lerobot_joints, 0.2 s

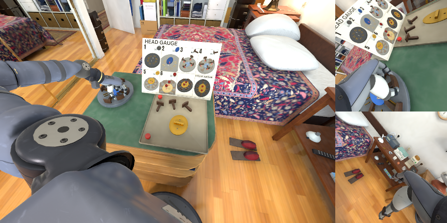R joints 113 43 -93 108 -107 103 -83, 539 -211 294, -1 0 -100, 80 -60 0, 96, tips 15 -12 123, 21 106 124, 4 106 125, -13 107 122, -28 104 102. L joints 68 110 -94 97 125 -36 -50, 345 590 56, 0 0 -100, -96 27 0, 24, tips 16 -20 124, 16 -72 125, 7 -45 63, -10 -43 56, -22 -42 51. Torso joints 597. Base. Camera 109 49 553, 49 41 -77, 64 -77 0
{"right_j1.pos": 113.3, "right_j2.pos": 42.6, "right_j3.pos": -93.3, "right_j4.pos": 108.0, "right_j5.pos": -106.6, "right_j6.pos": 103.2, "right_j7.pos": -83.5, "right_grip.pos": 100, "right_thumb_x.pos": 14.9, "right_thumb_y.pos": -12.0, "right_thumb_z.pos": 123.1, "right_index_x.pos": 21.1, "right_index_y.pos": 105.7, "right_index_z.pos": 124.2, "right_middle_x.pos": 3.9, "right_middle_y.pos": 106.3, "right_middle_z.pos": 125.3, "right_ring_x.pos": -12.5, "right_ring_y.pos": 106.7, "right_ring_z.pos": 121.6, "right_little_x.pos": -28.2, "right_little_y.pos": 104.4, "right_little_z.pos": 102.2, "left_j1.pos": 68.2, "left_j2.pos": 110.3, "left_j3.pos": -93.8, "left_j4.pos": 97.1, "left_j5.pos": 125.4, "left_j6.pos": -35.9, "left_j7.pos": -50.3, "left_grip.pos": 25, "left_thumb_x.pos": 16.0, "left_thumb_y.pos": -19.5, "left_thumb_z.pos": 124.1, "left_index_x.pos": 15.6, "left_index_y.pos": -71.6, "left_index_z.pos": 125.5, "left_middle_x.pos": 6.6, "left_middle_y.pos": -45.1, "left_middle_z.pos": 62.8, "left_ring_x.pos": -10.1, "left_ring_y.pos": -43.3, "left_ring_z.pos": 55.5, "left_little_x.pos": -21.9, "left_little_y.pos": -41.7, "left_little_z.pos": 50.9, "t1.pos": 596.7, "forward.pos": 0.0, "left.pos": 0.0, "turn_left.pos": 0.0}

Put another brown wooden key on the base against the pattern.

{"right_j1.pos": 113.3, "right_j2.pos": 42.6, "right_j3.pos": -93.3, "right_j4.pos": 108.0, "right_j5.pos": -106.6, "right_j6.pos": 103.2, "right_j7.pos": -83.5, "right_grip.pos": 100, "right_thumb_x.pos": 14.9, "right_thumb_y.pos": -12.0, "right_thumb_z.pos": 123.1, "right_index_x.pos": 21.1, "right_index_y.pos": 105.6, "right_index_z.pos": 124.2, "right_middle_x.pos": 3.9, "right_middle_y.pos": 106.3, "right_middle_z.pos": 125.3, "right_ring_x.pos": -12.6, "right_ring_y.pos": 106.7, "right_ring_z.pos": 121.6, "right_little_x.pos": -28.2, "right_little_y.pos": 104.3, "right_little_z.pos": 102.2, "left_j1.pos": 68.1, "left_j2.pos": 110.1, "left_j3.pos": -94.3, "left_j4.pos": 97.2, "left_j5.pos": 125.4, "left_j6.pos": -35.3, "left_j7.pos": -50.5, "left_grip.pos": 9, "left_thumb_x.pos": 16.9, "left_thumb_y.pos": -30.6, "left_thumb_z.pos": 122.1, "left_index_x.pos": 16.8, "left_index_y.pos": -59.8, "left_index_z.pos": 123.3, "left_middle_x.pos": 6.7, "left_middle_y.pos": -44.4, "left_middle_z.pos": 62.8, "left_ring_x.pos": -10.2, "left_ring_y.pos": -43.6, "left_ring_z.pos": 55.3, "left_little_x.pos": -21.2, "left_little_y.pos": -40.9, "left_little_z.pos": 51.6, "t1.pos": 596.7, "forward.pos": 0.0, "left.pos": 0.0, "turn_left.pos": 0.0}
